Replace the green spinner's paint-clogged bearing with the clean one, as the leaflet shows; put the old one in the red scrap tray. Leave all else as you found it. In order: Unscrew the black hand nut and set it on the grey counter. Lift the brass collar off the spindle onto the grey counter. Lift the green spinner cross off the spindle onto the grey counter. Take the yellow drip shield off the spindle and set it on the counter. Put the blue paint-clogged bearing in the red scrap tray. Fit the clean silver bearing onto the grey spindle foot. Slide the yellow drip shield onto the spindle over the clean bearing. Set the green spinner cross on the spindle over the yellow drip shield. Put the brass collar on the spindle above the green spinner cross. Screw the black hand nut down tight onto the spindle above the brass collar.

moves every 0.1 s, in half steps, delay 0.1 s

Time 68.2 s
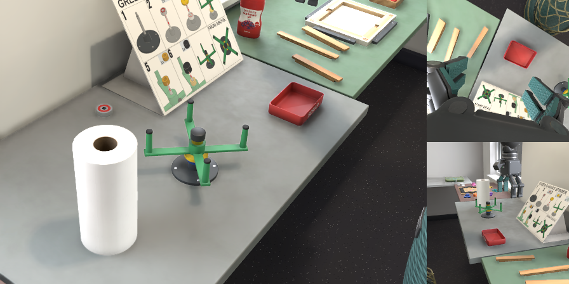C538 R571630564501600500457500410112e601525457

hold
Re516492508
Re542480521
Re560474531
R501498498e566476533
Re565478535
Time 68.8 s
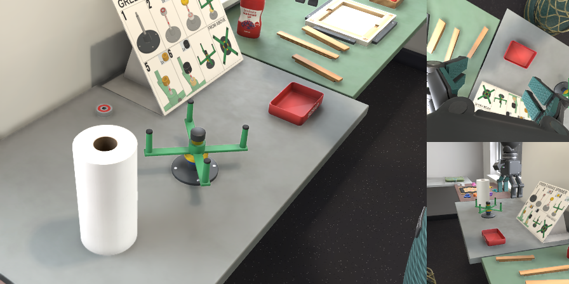C538 R571630564501600500457500410112e608521461

Re565480538
Re564484539
Re564486542
Re563488544
Re561492542
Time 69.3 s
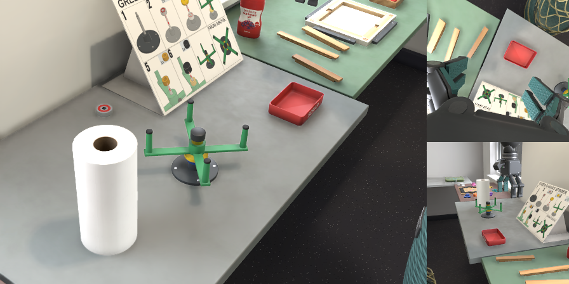C538 R571630564501600500457501410112e625517471

R492502488500506500500e533498519
R480504474500516500500
R464508450500532500500
R446512430499546502500
R438514418499558502500
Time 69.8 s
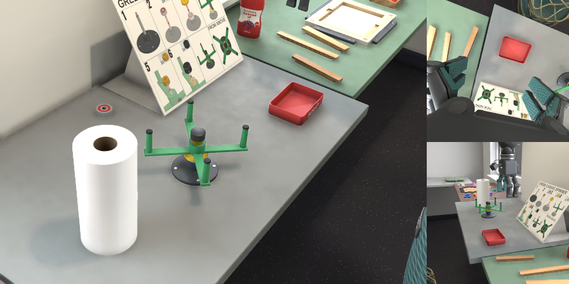C538 R566631556501600500442501419112e629516472

R436516414500566500500
R435516413500572500500e427524406
R433514414499574502500e451520424
R436516414497576500500e478510451
R443514422497572500500e498502475
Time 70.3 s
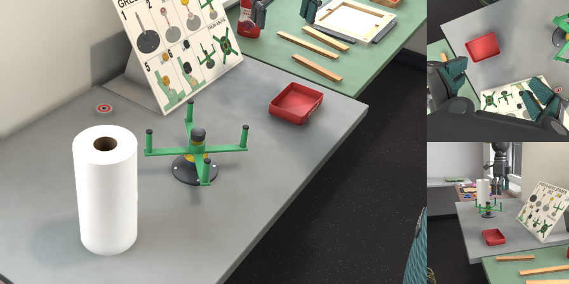C538 R549635533501600500404501471112e611521447

R466508454499544502500e505498491
R489502485
hold
hold
hold
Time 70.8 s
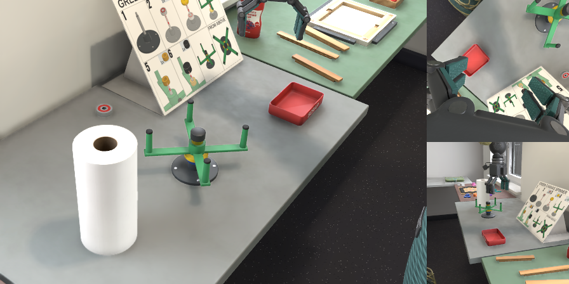C538 R543637524500600500400500498112e610521443

hold
R497502497500502500500
R494506492498504499500e501500506
R487508487500508497500e501500511
R484512484500510497500e498500512
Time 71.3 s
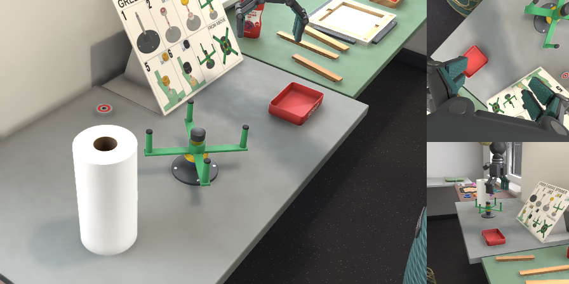C538 R541638523501600499400501500112e610521443

R480514481500512497500e497500513
R475518474500516497500e496500515
R470520470501518496500e496500517
R465520466501520496500e496500520
R464520462501522498500e495500522
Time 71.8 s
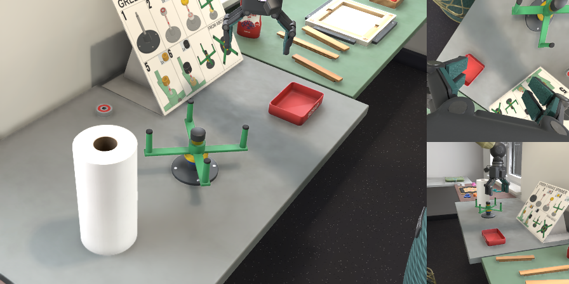C538 R535643516505600500401505514112e609522447

R463520457501524498500e495500522
R461520453501524498500e495502525
R458520450501524498500e494502526
R458518447503526500500e496502527
R459516446502526501500e496502527
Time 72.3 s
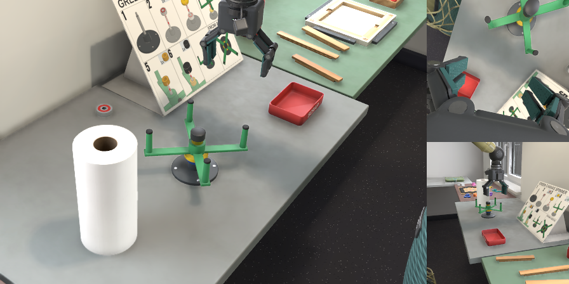C538 R525648505507600501406506534112e607522452

R462514445500526503500e496502527
R462512445500526503500e496502527
R463508444500524503500e497502526
R465506445500522503500e498502524
R469504449501522506500e498502524
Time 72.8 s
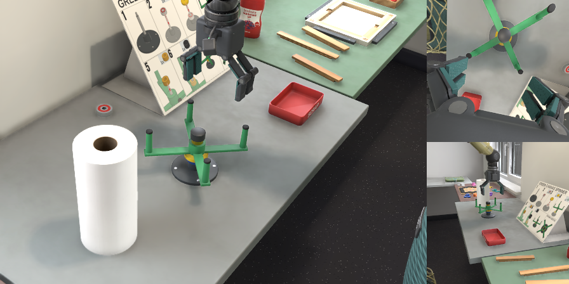C538 R514652489505600501418504558112e605523459

R473502452499520504500e499502523
R476500457499518504500e499502520
R479500462499516504500e499502517
R483498468499512504500e500500516
R486498476497510503500e500500513
